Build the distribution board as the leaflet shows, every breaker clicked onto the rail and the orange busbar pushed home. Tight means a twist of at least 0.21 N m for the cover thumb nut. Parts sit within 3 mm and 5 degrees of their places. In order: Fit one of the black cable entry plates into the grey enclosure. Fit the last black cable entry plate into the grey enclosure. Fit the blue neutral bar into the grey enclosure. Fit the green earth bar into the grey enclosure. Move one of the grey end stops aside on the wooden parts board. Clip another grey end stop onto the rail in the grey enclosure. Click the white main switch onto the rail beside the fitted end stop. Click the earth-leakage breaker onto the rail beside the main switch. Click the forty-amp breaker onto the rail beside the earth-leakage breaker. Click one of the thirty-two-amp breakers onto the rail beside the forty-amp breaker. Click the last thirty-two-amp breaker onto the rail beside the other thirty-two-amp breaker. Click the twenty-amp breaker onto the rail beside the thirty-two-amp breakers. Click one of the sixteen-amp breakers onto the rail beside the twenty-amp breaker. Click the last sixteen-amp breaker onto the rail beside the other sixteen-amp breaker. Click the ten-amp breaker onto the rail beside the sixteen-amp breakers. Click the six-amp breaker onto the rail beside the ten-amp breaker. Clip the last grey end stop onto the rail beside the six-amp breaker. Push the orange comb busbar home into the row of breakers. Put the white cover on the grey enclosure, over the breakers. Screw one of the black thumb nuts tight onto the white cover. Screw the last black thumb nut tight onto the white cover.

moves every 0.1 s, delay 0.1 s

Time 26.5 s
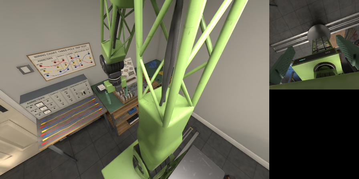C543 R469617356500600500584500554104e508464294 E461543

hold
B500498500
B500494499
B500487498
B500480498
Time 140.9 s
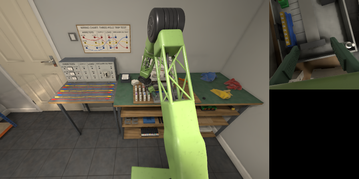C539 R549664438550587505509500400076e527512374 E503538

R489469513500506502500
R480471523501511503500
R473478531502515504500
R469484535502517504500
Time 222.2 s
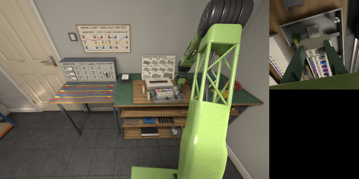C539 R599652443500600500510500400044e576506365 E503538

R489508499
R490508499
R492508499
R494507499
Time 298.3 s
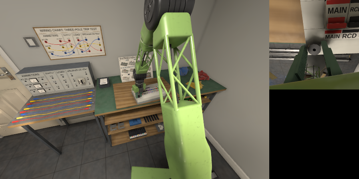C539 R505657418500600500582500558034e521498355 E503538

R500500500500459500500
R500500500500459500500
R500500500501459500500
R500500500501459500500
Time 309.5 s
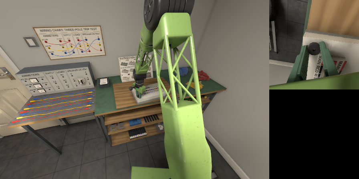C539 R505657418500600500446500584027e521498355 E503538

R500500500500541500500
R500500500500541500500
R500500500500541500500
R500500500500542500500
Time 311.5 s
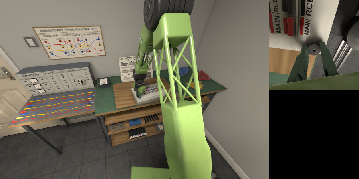C539 R505657418500600500562500422027e521498355 E503538

R500499500500541500500
R500499500500541500500
R500499500500541500500
R500499500500541500500
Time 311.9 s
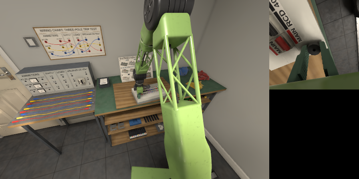C539 R505657418500600500497500400027e521498355 E503538

R500499500500542500500
R500499500500542500500
R500499500500541500500
R500499500500541500500
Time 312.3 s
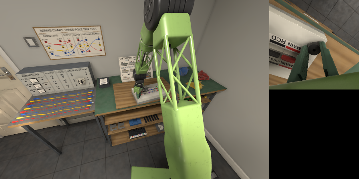C539 R505657418500600500446500416027e521498355 E503538

R500499500500541500500
R500499500500530500500
R500499500500514500500
hold
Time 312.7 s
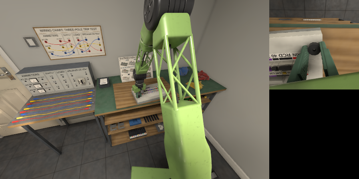C539 R505657418500600500412500452027e521498355 E503538

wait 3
R500498500
hold
hold
R500498500500493500510
R500499500500485500507
R500499500500474500500
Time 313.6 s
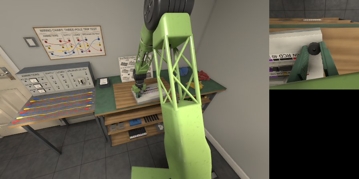C539 R505657418500600500413500450028e521498355 E503538

R500500500500464500500
R500500500500459500500
R500500500500459500500
R500501500500459500500
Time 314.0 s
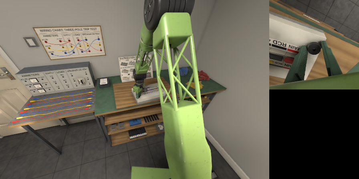C539 R505657418500600500447500415034e521498355 E503538

R500500500500459500500
R500500500500459500500
R500500500500459500500
R500500500500459500500
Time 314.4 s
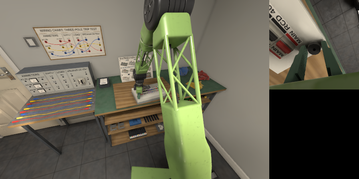C539 R505657418500600500507500400034e521498355 E503538

R500500500500458500500
R500500500500458500500
R500500500500459500500
R500500500500459500500
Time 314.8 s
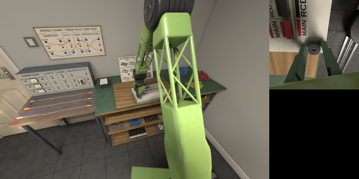C539 R505657418500600500564500423034e521498355 E503538

R500500500500459500500
R500500500500459500500
R500500500500459500500
R500500500500459500500
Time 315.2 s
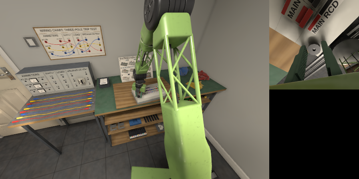C539 R505657418500600500597500475034e521498355 E503538

R500500500500459500500
R500500500500459500500
R500500500500458500500
R500500500500458500500
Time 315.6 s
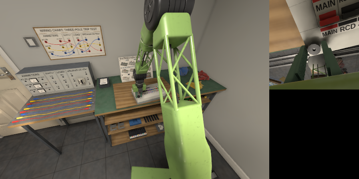C539 R505657418500600500593500536034e521498355 E503538

R500500500500459500500
R500500500500459500500
R500500500500459500500
R500500500500459500500
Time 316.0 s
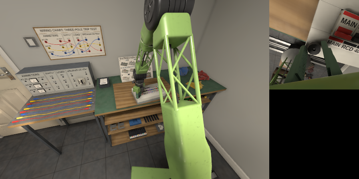C539 R505657418500600500554500584034e521498355 E503538

R500500500501459500500
R500500500501459500500
R500500500500459499500
R500500500500459499500
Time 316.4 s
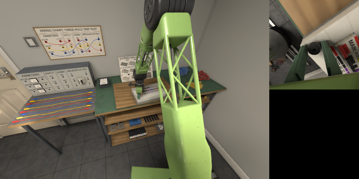C539 R505657418500600500495500600034e521498355 E503538

R500500500500459500500
R500499500500458500500
R500500500500458500500
R500500500500459500500
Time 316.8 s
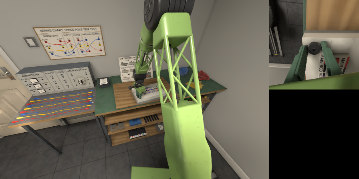C539 R505657418500600500431500573034e521498355 E503538

R500500500500459500500
R500500500500459500500
R500500500500459500500
R500500500500470500500
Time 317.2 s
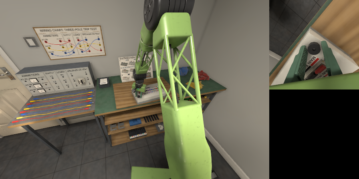C539 R505657418500600500404500527034e521498355 E503538

R500500500500486500500
hold
hold
hold
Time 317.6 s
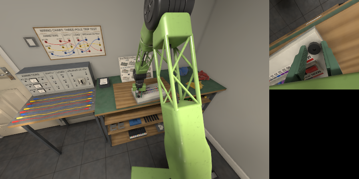C539 R505657418500600500400500499034e521498355 E503538

hold
R500501500
hold
R500501500
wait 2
R500500500500501500486
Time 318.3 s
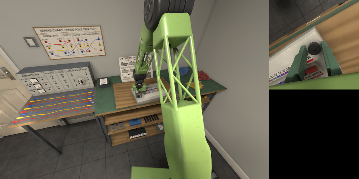C539 R505657418500600500400500499034e521498355 E503538

R500500500500507500500
R500500500500515500500
R500500500500526500500
R500500500500536500500
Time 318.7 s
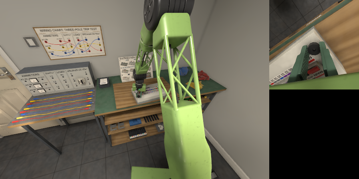C539 R505657418500600500401500511026e521498355 E503538

R500500500500540500492
R500500500500541500500
R500500500500541500500
R500500500500541500500
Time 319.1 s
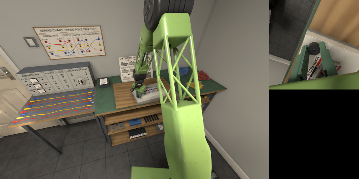C539 R505657418500600500422500563025e521498355 E503538

R500500500500542500500
R500499500500542500500
R500499500500541500500
R500499500500541500500
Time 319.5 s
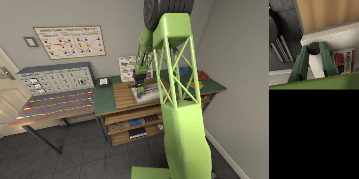C539 R505657418500600500474500597025e521498355 E503538

R500499500500541500500
R500499500500541500500
R500499500500541500500
R500499500500542500500
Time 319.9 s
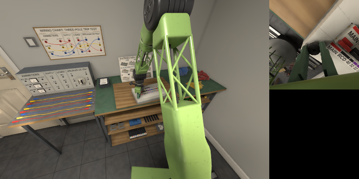C539 R505657418500600500535500594025e521498355 E503538

R500499500500542500500
R500499500500541500500
R500499500500541500500
R500499500500541500500
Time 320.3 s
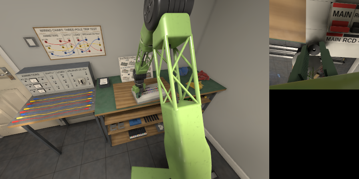C539 R505657418500600500587500549025e521498355 E503538

R500499500500541500500
R500499500500541500500
R500499500500542500500
R500499500500542500500
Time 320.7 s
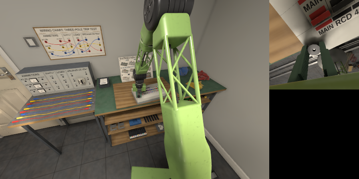C539 R505657418500600500599500489025e521498355 E503538

R500499500500541500500
R500499500500541500500
R500499500500541500500
R500499500500541500500
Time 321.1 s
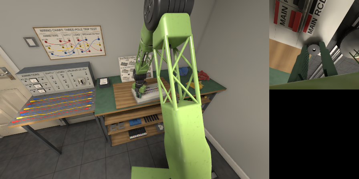C539 R505657418500600500579500439025e521498355 E503538

R500499500500541500500
R500499500500541500500
R500499500500542500500
R500499500500542500500
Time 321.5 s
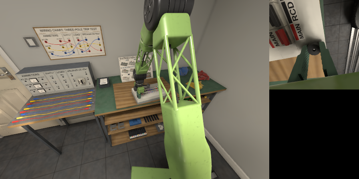C539 R505657418500600500528500404025e521498355 E503538

R500499500500541500500
R500499500500541500500
R500499500500541500500
R500499500500541500500
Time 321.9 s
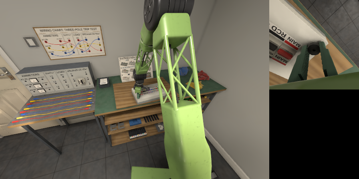C539 R505657418500600500467500406025e521498355 E503538

R500499500500541500500
R500499500500541500500
R500499500500531500500
R500499500500514500500
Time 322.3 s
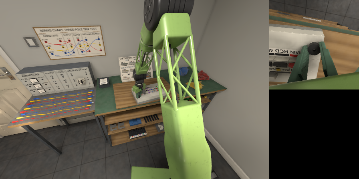C539 R505657418500600500418500443025e521498355 E503538

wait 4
R500498500
hold
hold
R500498500500493500510
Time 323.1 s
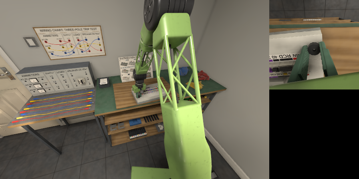C539 R505657418500600500412500453025e521498355 E503538

R500498500500485500509
R500498500500474500500
R500500500500464500500
R500501500500459500500
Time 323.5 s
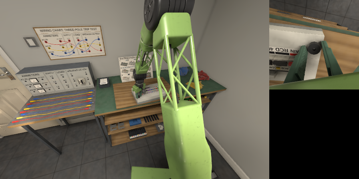C539 R505657418500600500429500429034e521498355 E503538

R500501500500459500500
R500500500500459500500
R500500500500459500500
R500500500500459500500
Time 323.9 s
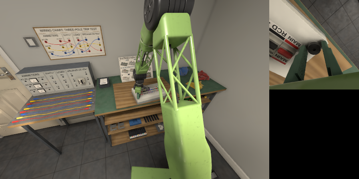C539 R505657418500600500491500400034e521498355 E503538

R500500500500459500500
R500500500500459500500
R500500500500459500500
R500500500500458500500
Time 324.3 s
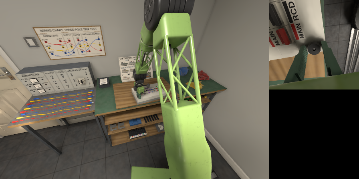C539 R505657418500600500544500410034e521498355 E503538

R500500500500458500500
R500500500500459500500
R500500500500459500500
R500500500500459500500
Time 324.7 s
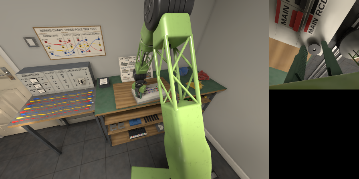C539 R505657418500600500589500453034e521498355 E503538

R500500500500459500500
R500500500500459500500
R500500500500459500500
R500500500500459500500
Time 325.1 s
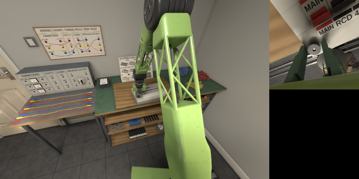C539 R505657418500600500599500514034e521498355 E503538

R500500500500459500500
R500499499500459500500
R500500500500459500500
R500500500500458500500
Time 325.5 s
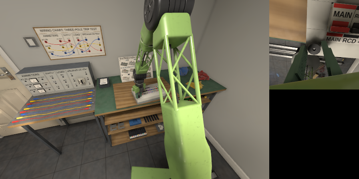C539 R505657418500600500572500569034e521498355 E503538

R500500500500458500500
R500500500500459500500
R500500500500459500500
R500500500500470500500
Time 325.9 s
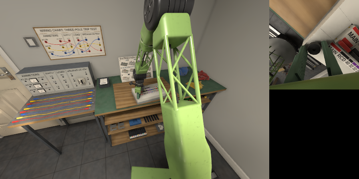C539 R505657418500600500518500598034e521498355 E503538

R500500500500487500500
R500500500500497500500
R500500500
hold
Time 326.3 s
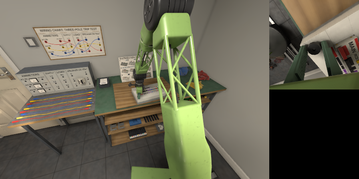C539 R505657418500600500498500600034e521498355 E503538

hold
hold
R500501500
hold
hold
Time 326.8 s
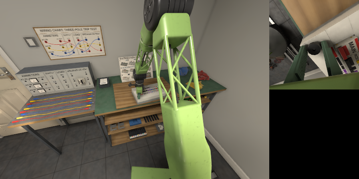C539 R505657418500600500498500600034e521498355 E503538

hold
R500500500500507500486
R500500500500515500500
R500500500500526500500
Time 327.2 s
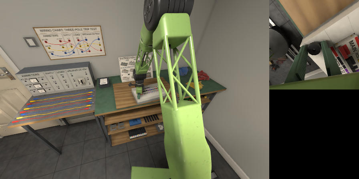C539 R505657418500600500509500600027e521498355 E503538

R500500500500536500500
R500500500500541500500
R500500500500541500500
R500500500500541500490
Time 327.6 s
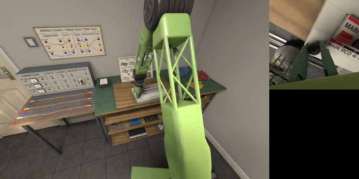C539 R505657418500600500556500583026e521498355 E503538

R500500500500541500500
R500500500500541500500
R500500500500542500500
R500500500500542500500
